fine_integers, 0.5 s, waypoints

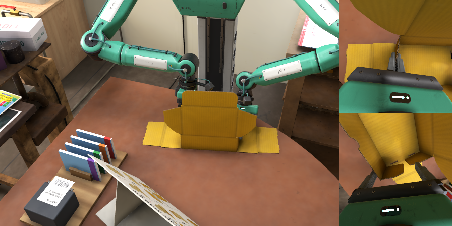R 441 -11 75, 21 -1 -98, 98 -5 21, 110. L 478 202 38, 57 1 -82, 0 -100 -1, 2. Base. Camera 1429 282 1011, -70 -26 -67, -29 96 -7
44095,-1103,7468,21636,20541,2147,11000,47773,20216,3819,-29899,-42,-9428,247,0,0,0

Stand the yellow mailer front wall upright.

45176,-1436,7423,21391,21139,1895,10967,47835,20287,2620,-29973,63,-9212,0,8,-8,-3
